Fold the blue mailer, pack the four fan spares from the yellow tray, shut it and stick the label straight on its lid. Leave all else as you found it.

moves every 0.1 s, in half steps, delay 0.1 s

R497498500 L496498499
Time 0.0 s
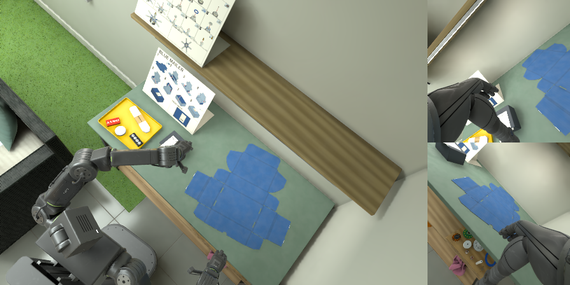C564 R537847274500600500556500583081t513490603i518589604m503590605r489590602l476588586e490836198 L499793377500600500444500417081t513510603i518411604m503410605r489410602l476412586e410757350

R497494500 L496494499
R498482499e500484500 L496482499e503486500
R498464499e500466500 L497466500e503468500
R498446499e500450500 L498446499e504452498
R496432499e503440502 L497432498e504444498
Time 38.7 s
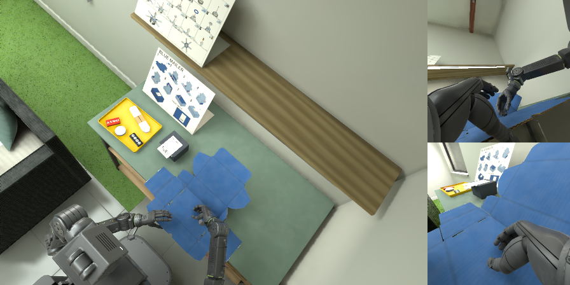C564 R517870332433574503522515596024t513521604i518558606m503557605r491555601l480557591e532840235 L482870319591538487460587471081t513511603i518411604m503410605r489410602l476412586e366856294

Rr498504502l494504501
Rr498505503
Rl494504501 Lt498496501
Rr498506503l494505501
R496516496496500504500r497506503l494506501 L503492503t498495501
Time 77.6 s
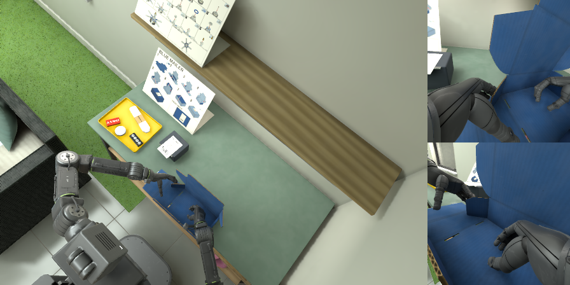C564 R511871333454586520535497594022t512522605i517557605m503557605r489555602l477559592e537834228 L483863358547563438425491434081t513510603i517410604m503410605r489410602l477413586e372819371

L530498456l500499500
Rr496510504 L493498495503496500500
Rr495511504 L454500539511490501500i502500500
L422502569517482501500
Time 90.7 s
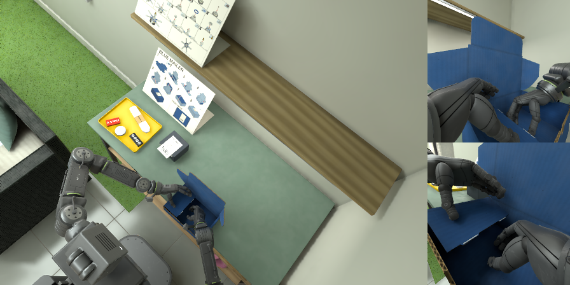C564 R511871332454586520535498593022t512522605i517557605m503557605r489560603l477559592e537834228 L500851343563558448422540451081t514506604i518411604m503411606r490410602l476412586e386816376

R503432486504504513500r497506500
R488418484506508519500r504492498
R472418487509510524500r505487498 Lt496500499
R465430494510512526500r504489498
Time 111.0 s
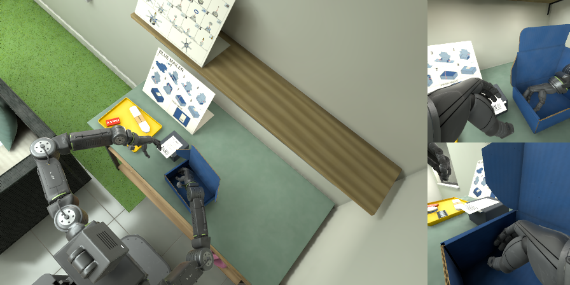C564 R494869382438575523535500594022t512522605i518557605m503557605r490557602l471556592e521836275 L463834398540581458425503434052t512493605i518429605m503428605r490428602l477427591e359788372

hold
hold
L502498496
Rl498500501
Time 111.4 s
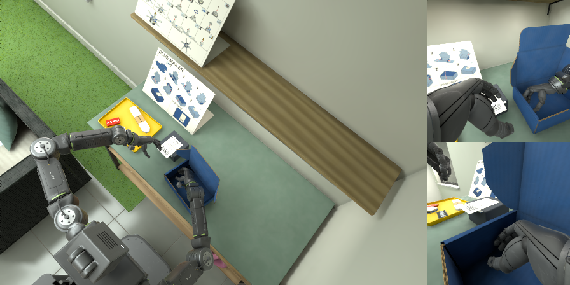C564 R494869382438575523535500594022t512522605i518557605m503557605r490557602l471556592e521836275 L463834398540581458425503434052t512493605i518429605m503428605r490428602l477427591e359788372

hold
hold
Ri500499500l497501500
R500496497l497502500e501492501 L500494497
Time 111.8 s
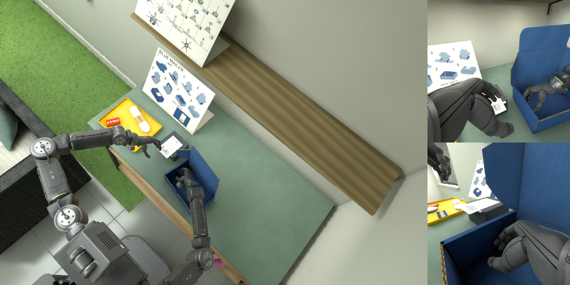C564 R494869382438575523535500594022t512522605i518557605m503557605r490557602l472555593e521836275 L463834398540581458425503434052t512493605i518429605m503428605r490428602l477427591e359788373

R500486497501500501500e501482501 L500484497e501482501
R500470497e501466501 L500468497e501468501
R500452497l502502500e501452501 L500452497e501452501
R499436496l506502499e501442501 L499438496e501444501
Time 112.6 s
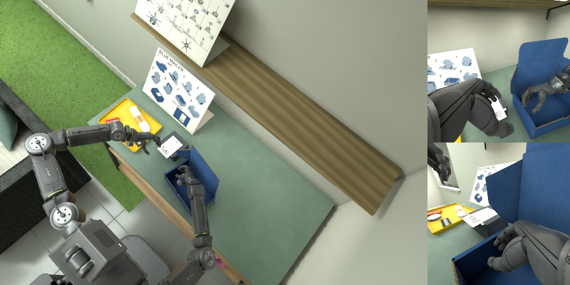C564 R494857382438574524535500594022t512522605i518556605m503557605r490557602l476559592e522824274 L463822398540581458425503434052t512493605i518429605m503428605r490428602l477427591e359777372

R500442497e498442504 L500442497e504442502
R500442497e500442503 L502442496e504444502
R500442497e499444501 L502442496e504444502
R500444497e497444503 L502444496e504446502
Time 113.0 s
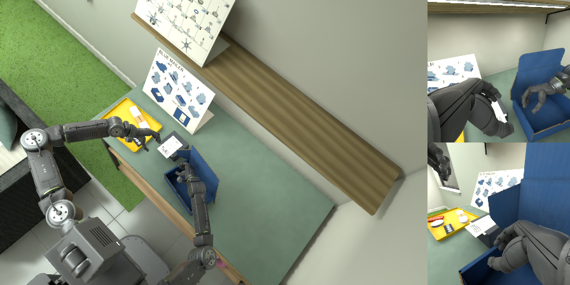C564 R494848382437574524535500594022t512522605i518556605m503557605r490557602l477559592e522815274 L463813398540581458425502434052t512493605i518429605m503428605r490428602l477427591e359768372

R500442497e497442503 L500444497e503444503
R500440497e499440501 L499440496e501442501
R499440496e499440501 L499440496e501442501
R499444496e497442503 L499444496e504442502
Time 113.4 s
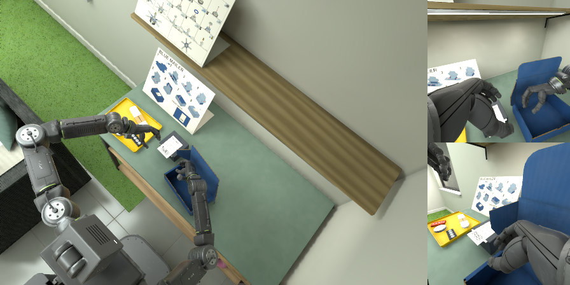C564 R494839382437574524535500594022t512522605i518556605m503557605r490557602l477559592e522806274 L463804398540581458425503434052t512493605i518429605m503428605r490428602l477427591e359759372

R499456496e494446503 L500456497e506446503
R500470497 L500470497e506462503
hold
R500494497
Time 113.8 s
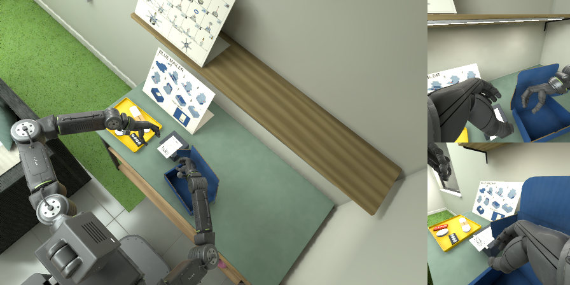C564 R494831382437574524535500594022t512522605i518556605m503557605r490557602l477559592e521797274 L463796398540581458425502434052t512493605i518429605m503428605r490428602l477427591e359750372

hold
hold
hold
B500501499
B500502499
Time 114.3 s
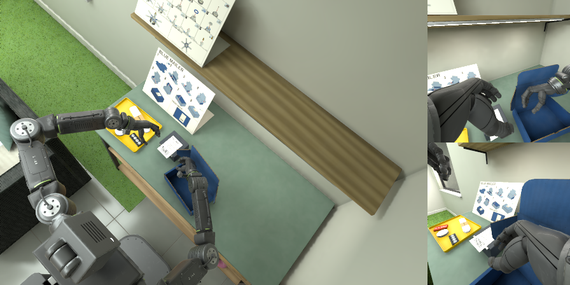C564 R494831382437574524535500594022t512522605i518556605m503557605r490557602l477559592e522797274 L463796398540581458425502434052t512493605i518429605m503428605r490428602l477427591e359750372

B500504498
B500506497
B501508496
B501509495
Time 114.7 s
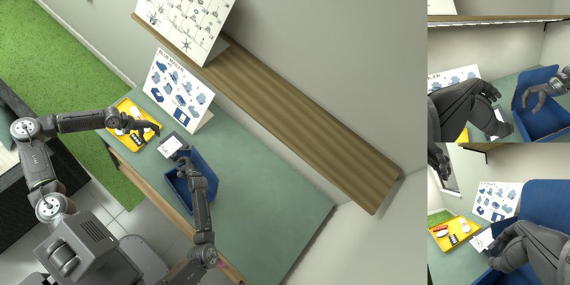C564 R494831382438574524536500593022t512522605i518556605m503557605r490557602l477559592e521797275 L463796398539581457424503435052t512493605i518429605m503428605r490428602l477427591e359750374

B501509495
B500510494
B501511494
B501511494
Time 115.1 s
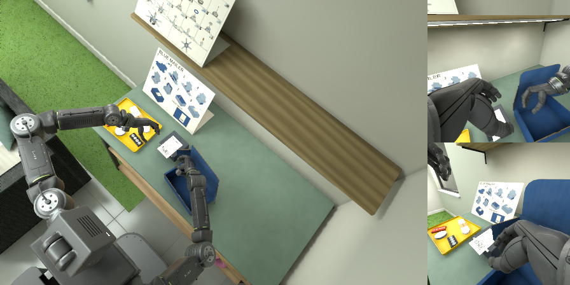C564 R493831384438574525537500593022t512522605i518556605m503557605r490557602l477559592e518797276 L462796401539581457423502436052t512493605i518429605m503428605r490428602l477427591e358750378

B501510495
B500510495
B500510495
B501509495
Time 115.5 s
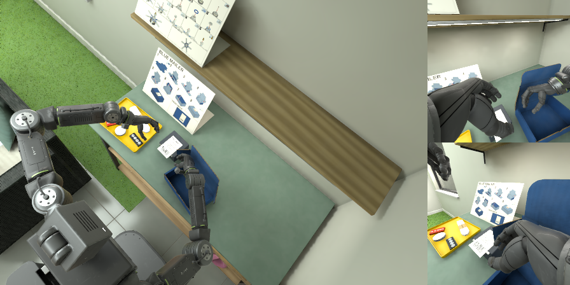C564 R492831387438574526538500592022t512522605i518556605m503557605r490557602l477559592e516797278 L461796403538581456422502437052t512493605i518429605m503428605r490428602l477427591e357750382

B501507496
B500505497
B500504497
hold
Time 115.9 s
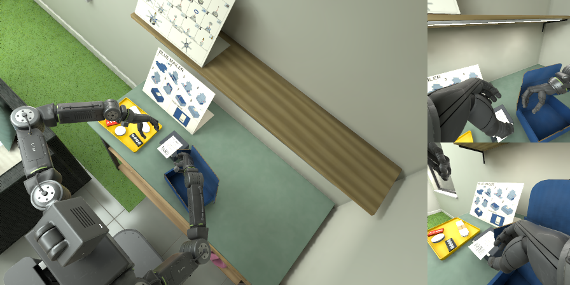C564 R491831388439574526540500592022t512522605i518556605m503557605r490557602l477559592e514797279 L461796405538581456422502438052t512493605i518429605m503428605r490428602l477427591e356750385

hold
B500501500
hold
hold
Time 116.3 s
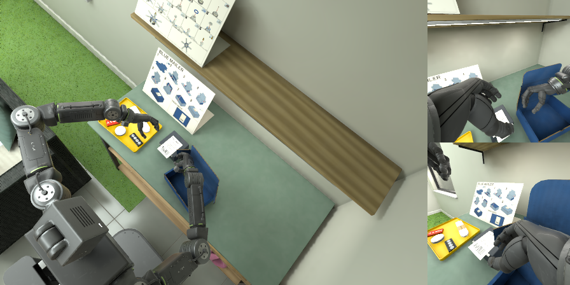C564 R491831388439574527540500592022t512522605i518556605m503557605r490557602l477559592e513797279 L461796405537581456421503438052t512493605i518429605m503428605r490428602l477427591e356750386

B500501499
B500502499
B500503499
B500503499
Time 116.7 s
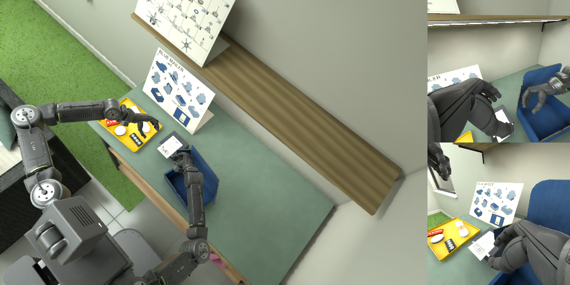C564 R491831388439574527540500592022t512522605i518556605m503557605r490557602l477559592e513797280 L461796406537581456421502438052t512493605i518429605m503428605r490428602l477427591e356750386

B500503498
B500503498
B500503498
B501504498
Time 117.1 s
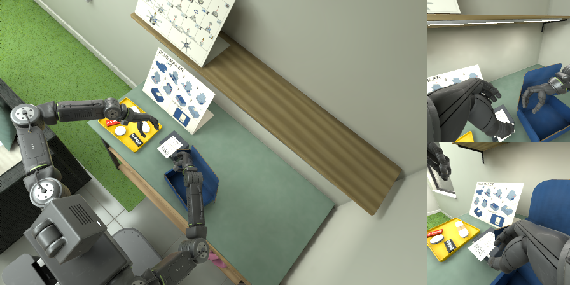C564 R491831389439574527540500591022t512522605i518556605m503557605r490557602l477559592e512797280 L461796407537581455421502439052t512493605i518429605m503428605r490428602l477427591e356750387

B501504498
B500504498
B500504497
B500505497
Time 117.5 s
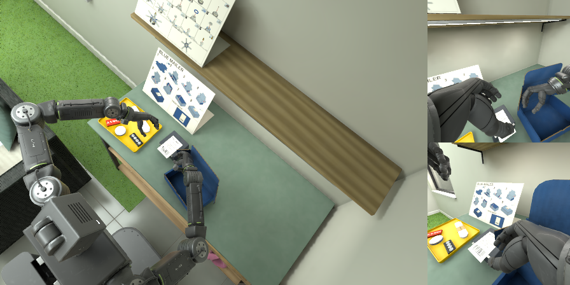C564 R491831390439574527541500591022t512522605i518556605m503557605r490557602l477559592e511797281 L461796408537581455421502439052t512493605i518429605m503428605r490428602l477427591e356750389

B501505497
B500505498
B500506497
B500506497
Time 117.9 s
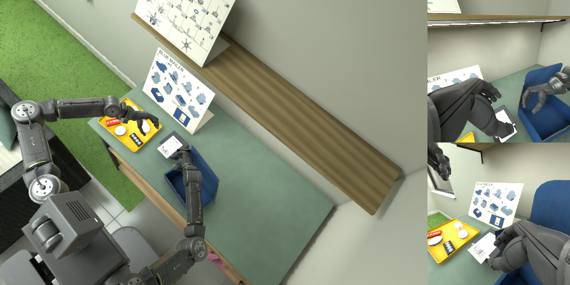C564 R490831391439574528542500591022t512522605i518556605m503557605r490557602l477559592e510797281 L460796409537581455420503440052t512493605i518429605m503428605r490428602l477427591e355750391

B501506497
B501505497
B500506497
B500506497
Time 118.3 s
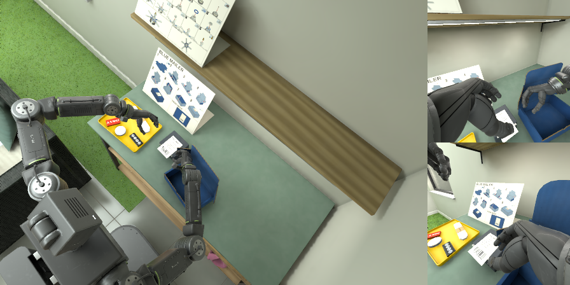C564 R490831392440574529543500590022t512522605i518556605m503557605r490557602l477559592e509797282 L460796410536581455420503441052t512493605i518429605m503428605r490428602l477427591e355750393

B500506497
B501505497
B501505497
B500506497
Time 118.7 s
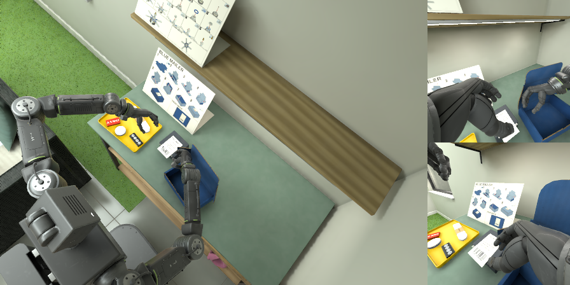C564 R489831393440574529543500590022t512522605i518556605m503557605r490557602l477559592e507797283 L460796411536581454419503441052t512493605i518429605m503428605r490428602l477427591e354750396

B500506496
B500505497
B501505497
B500505497
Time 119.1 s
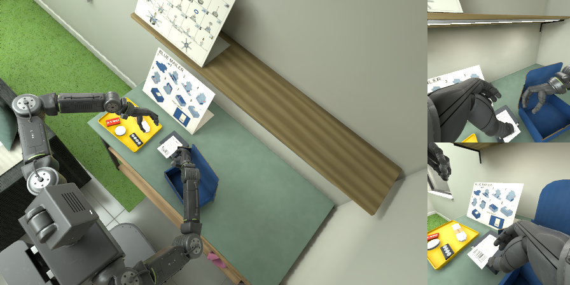C564 R489831394440574530544500590022t512522605i518556605m503557605r490557602l477559592e506797284 L460796413535581454419503442052t512493605i518429605m503428605r490428602l477427591e354750398

B500505497
B500505498
B501504498
B501504498
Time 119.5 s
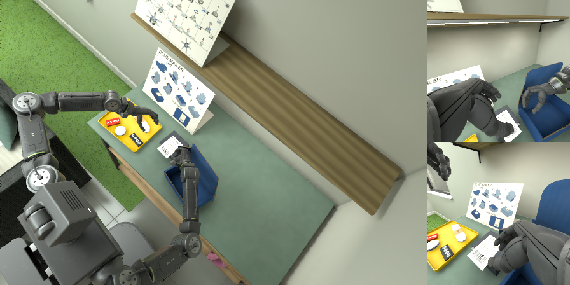C564 R489831395440574530545500589022t512522605i518556605m503557605r490557602l477559592e504797285 L459796414535581454418502443052t512493605i518429605m503428605r490428602l477427591e354750400

B500504498
B500504498
B500503498
B500503498
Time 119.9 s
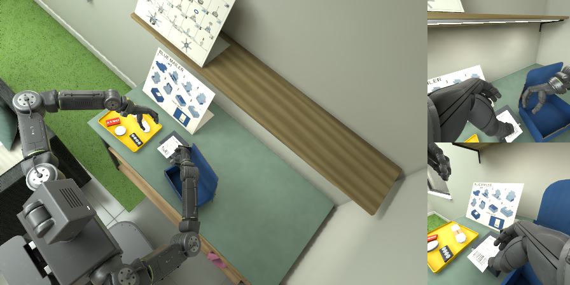C564 R488831396440574530545500589022t512522605i518556605m503557605r490557602l477559592e504797286 L459796415535581453418502443052t512493605i518429605m503428605r490428602l477427591e353750401

hold
B500502499
hold
B500502499
